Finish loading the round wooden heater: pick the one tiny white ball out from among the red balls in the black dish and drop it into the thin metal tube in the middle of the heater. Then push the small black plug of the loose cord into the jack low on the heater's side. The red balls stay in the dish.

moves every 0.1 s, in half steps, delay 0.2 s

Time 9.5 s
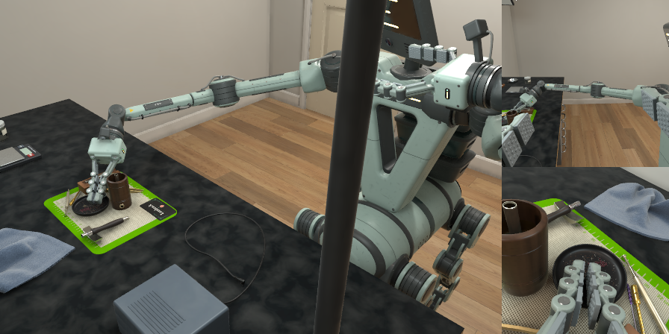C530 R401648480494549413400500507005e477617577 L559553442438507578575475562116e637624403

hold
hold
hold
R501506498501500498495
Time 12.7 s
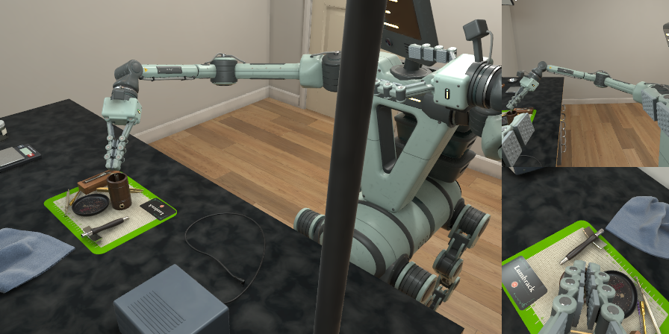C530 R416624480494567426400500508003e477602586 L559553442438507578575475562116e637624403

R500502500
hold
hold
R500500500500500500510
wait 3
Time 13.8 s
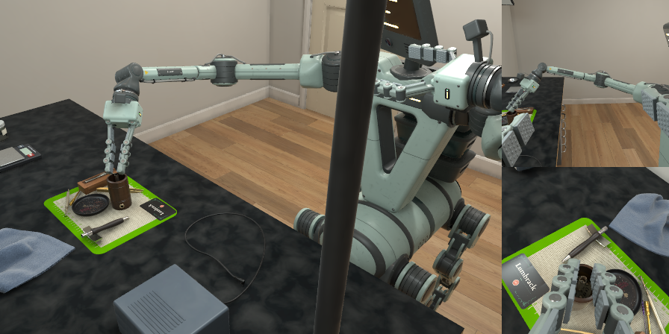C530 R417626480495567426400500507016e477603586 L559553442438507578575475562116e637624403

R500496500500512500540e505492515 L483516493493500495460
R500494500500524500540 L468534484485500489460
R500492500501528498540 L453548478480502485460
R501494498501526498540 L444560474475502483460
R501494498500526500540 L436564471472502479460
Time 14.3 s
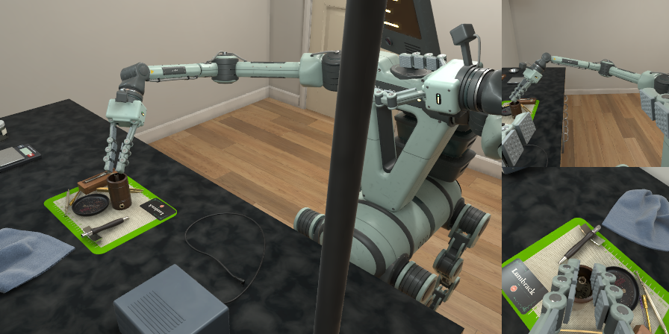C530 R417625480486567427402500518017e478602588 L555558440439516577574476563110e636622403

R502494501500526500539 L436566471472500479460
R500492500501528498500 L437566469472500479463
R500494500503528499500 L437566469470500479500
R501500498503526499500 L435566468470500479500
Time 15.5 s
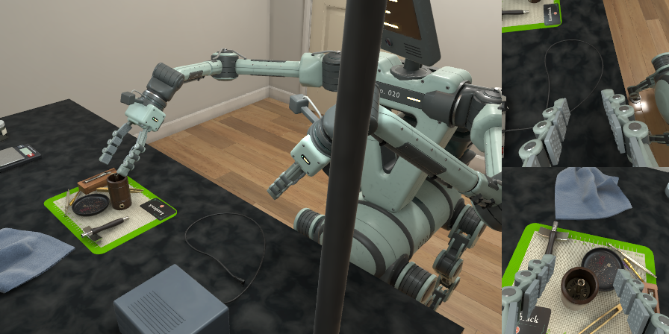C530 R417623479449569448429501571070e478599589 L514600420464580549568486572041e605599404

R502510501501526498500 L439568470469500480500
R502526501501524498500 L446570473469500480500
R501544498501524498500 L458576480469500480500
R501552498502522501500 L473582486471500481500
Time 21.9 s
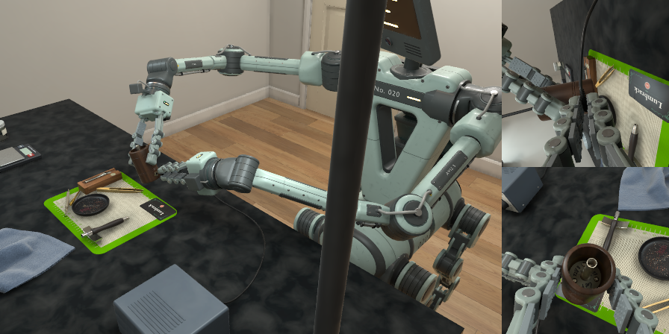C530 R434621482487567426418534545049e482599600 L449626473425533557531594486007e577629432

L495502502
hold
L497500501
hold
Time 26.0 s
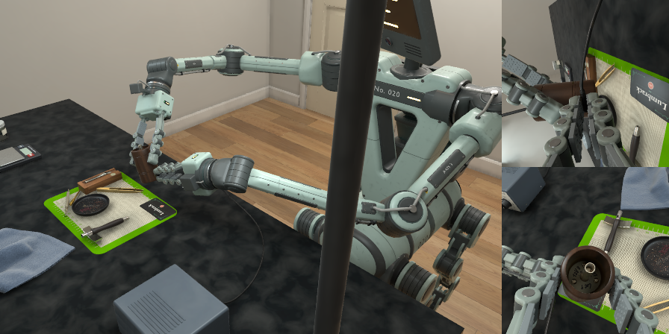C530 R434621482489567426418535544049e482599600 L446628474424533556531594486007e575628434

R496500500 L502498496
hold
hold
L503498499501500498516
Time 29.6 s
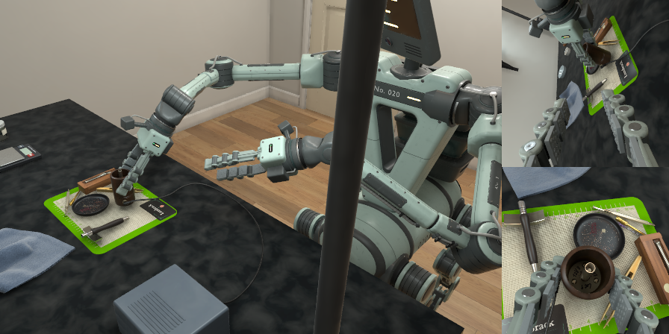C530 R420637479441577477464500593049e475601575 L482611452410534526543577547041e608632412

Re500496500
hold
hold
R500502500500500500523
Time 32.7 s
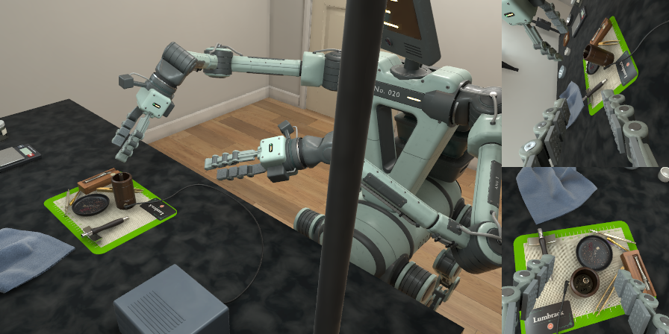C530 R423611478441577477464500593072e474591571 L482611452410534526543577547041e608632412

done
